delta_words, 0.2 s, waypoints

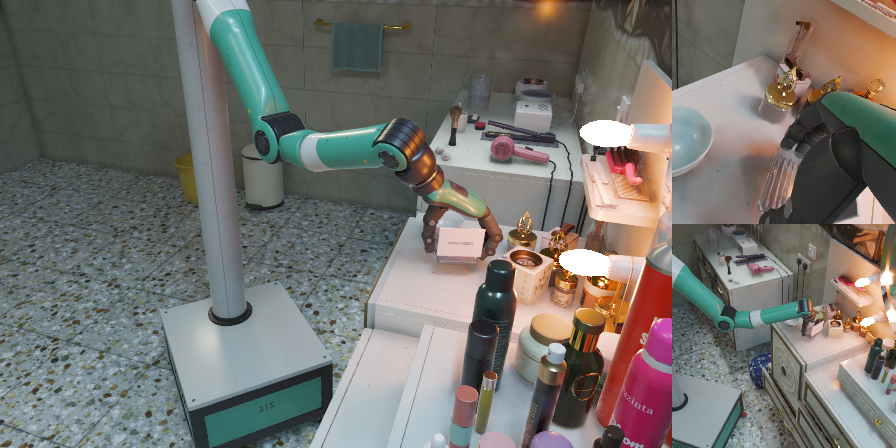R 241 523 899, 2 99 14, 100 -1 -8, 79, tips 22 8 153, 30 108 154, 6 109 154. Camera 577, 0 47 88, 100 0 0

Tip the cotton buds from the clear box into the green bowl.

R left 1 up 13 away 20 tipnear 8 cw 1 tipleft 1 close 15t501513500i500491500m500495500
